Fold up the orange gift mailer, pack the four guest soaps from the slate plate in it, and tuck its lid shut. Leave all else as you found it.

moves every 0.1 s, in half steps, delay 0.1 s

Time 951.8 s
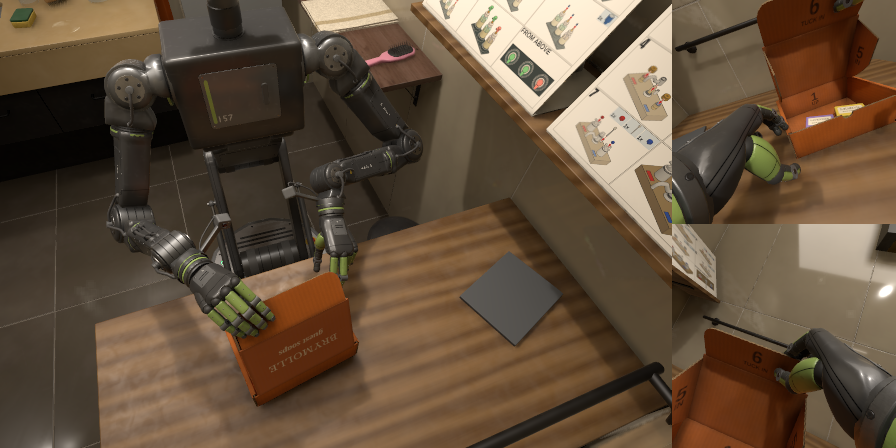C554 R473671323575547453526415455000t517541623i521557626m504554625r486551623l472553610e382707398 L499711366481587454453533582057t515489624i524416625m506417625r490460566l478460559e550700459

R499544503505502502500t500499500i500501500m500500499r501499499l500500499 Li497524496
R499534503505502502500t500498500i500502500m500502500r500501499l500502500
R499526503505500502500t499492501i500509500m500509501r501506499l500511500
Rt499491501i500509499r500513500l499513500
R501510497t499493501i500507498r501510500 Li497523497
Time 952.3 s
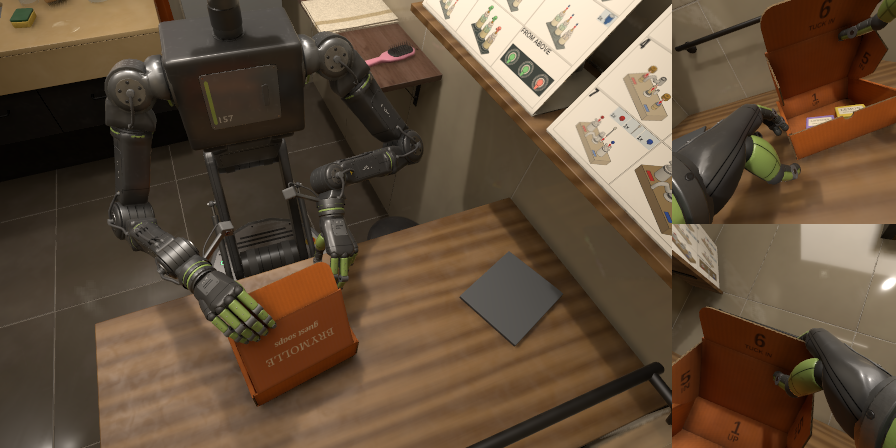C554 R472679324573550454527417452013t517534624i521565627m504560625r487555622l473560610e380710402 L499711365481587454453533582056t515489624i524418625m506417625r490460566l478460559e550700459

Rt499497500m500503500r500508500l500505499
R503504497504500500500t499495500i499504499m500504500r500507500l501505500
R502488506513502506500i499501500
R499470513520502513500t499494500i500502500m500506500r500506500l500506500
R499456513524502516500i500501501
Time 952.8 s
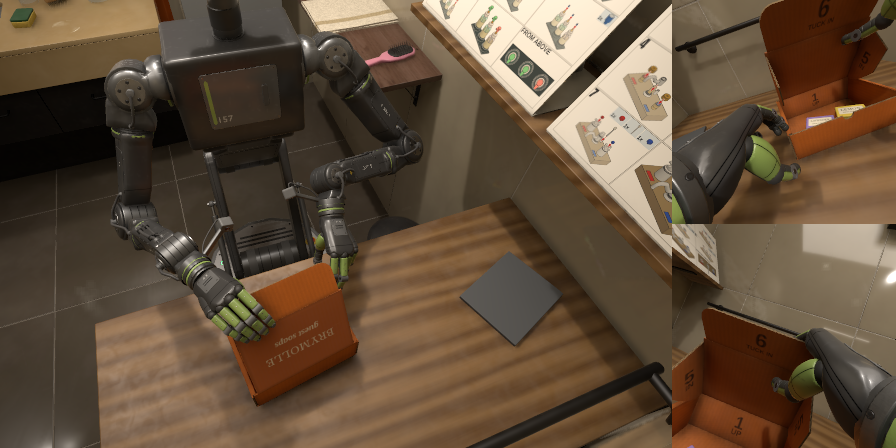C554 R472678326571556457530421447027t515526624i521571625m504567625r487568622l473570610e382710403 L499711365481587454453533582056t515489624i523418625m506417625r490460566l478460559e550700459

R502450510526504517500t500494500i501504501m500506500r500505500l500505500
R510446503529504518500l500503500
R517442493529504518500t500495500i500504500m501504500r500505500l500505500
R524442486528502521500i500504500l500503500
R530440484529502523500t500495501i500504500m500504500r500505500l500504500e538406411
